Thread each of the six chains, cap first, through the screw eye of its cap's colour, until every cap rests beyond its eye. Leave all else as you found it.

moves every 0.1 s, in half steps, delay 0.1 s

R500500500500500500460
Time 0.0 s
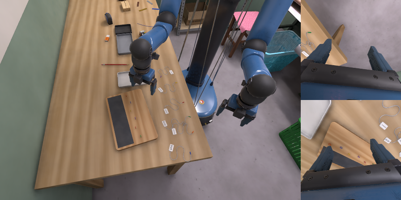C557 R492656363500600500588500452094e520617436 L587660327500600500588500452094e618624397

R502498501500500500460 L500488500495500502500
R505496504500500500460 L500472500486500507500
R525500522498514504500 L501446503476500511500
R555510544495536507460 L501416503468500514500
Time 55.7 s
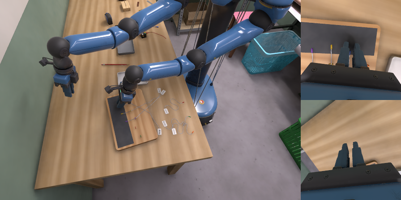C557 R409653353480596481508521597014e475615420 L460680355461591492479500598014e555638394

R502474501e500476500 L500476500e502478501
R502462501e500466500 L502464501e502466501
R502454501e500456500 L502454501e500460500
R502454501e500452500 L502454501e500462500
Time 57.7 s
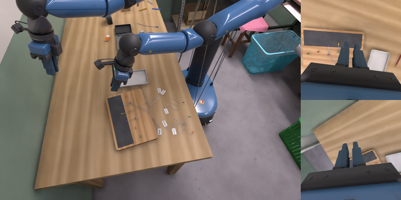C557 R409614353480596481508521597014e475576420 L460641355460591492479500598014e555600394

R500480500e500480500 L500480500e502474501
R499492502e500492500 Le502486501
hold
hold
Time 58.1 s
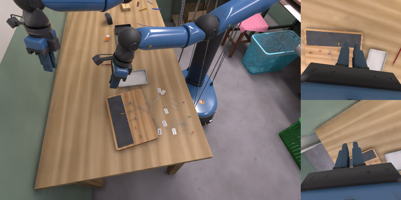C557 R409611353480596481508521597014e475573420 L460638355460591492479500598014e555596394

hold
hold
R519504497 L513494490
R539512491500502500500 L529492473500498500500
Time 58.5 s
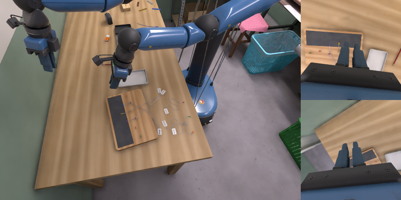C557 R409611353480596481508521597014e475577420 L461638355461591492480500598014e555597394

R568528479497514497500 L550488450501494498500
R593538471494528493500 L567484431502488496500
R609544469493540491500 L578482421502482494500
R614544469492548488500 L583482418503480493500
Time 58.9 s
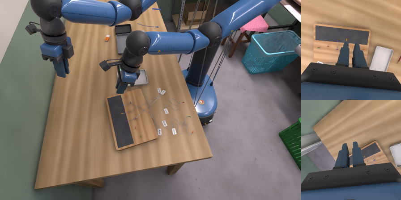C557 R425618349480596481523524594014e485597416 L473635342463592490473500596014e561604387

R612546468492550488500 L582480418503482493500
R612546468492550488500 L581480419501482492500
R612546468492548488500 L582480418501482494500
R610546467492548488500 L582480418501482494500
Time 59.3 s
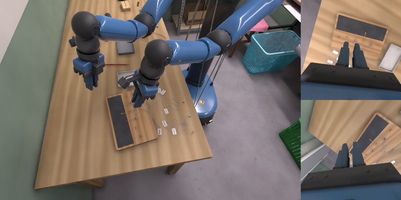C557 R450628342482597481559526577014e499611413 L491631324469594486459500591014e568604378

R609546469492548488500 L582480418501480494500
R609548471492546488500 L583480418501480494500
R609548471492546488500 L583480418500482496500
R607548470494548489500 L581480419498482495500
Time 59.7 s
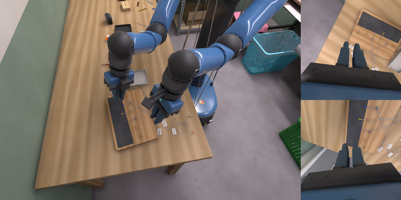C557 R475639335483597482584523549014e512619412 L510627306476596483446501584014e576600368

R607546470494548489500 L582480418499482493500
R606548472494548489500 L582480418498482495500
R605550474491548490500 L581480419498480495500
R605550474491548490500 L578482421498480495500
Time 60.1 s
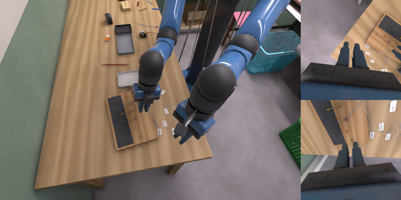C557 R499650328485597483598518514014e525623411 L528623287482596479435504576014e583592360

R605552474494550489500 L570482430499484497500
R603552473494552489500 L558484442498490499500
R603552475492552488500 L541488461498494499500
R602554477492552488500 L523492477
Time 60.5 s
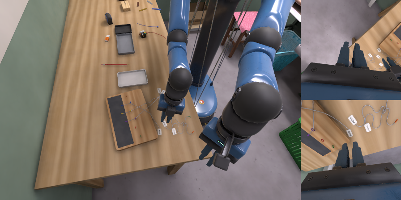C557 R522662323486598484596510474014e536623409 L543620273486596477427506568014e589581354

R599558478494550489500 L508496491
R594560480493544491500
R577554483494528493500
R555546489497514497500
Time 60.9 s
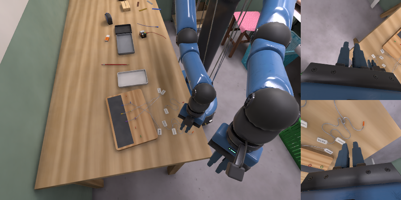C557 R544675318488598485582501443014e546618406 L545619271487596477427506568014e590579353

R527528492
R510512498
R501504498
hold
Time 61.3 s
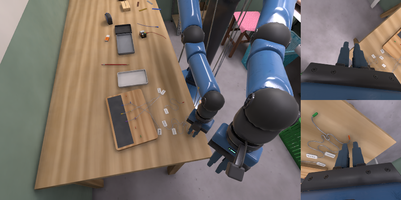C557 R549681317488598484580500440014e548615405 L544619271487596477427506568014e590579353

hold
hold
R497506501
R497514501500502500500
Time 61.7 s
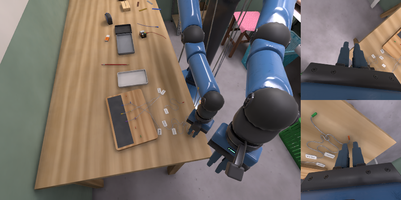C557 R549682317488598484580500440014e547615405 L544619271487596477427506568014e590579353

R498516499
R500512500
R500508500e501490498
hold
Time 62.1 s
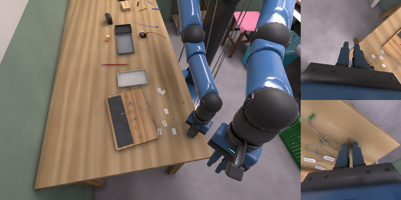C557 R549685317488598484579500439014e548613404 L544619271487596477427506568014e590579353

R500500500
L502500501
R500500500500500500486
hold
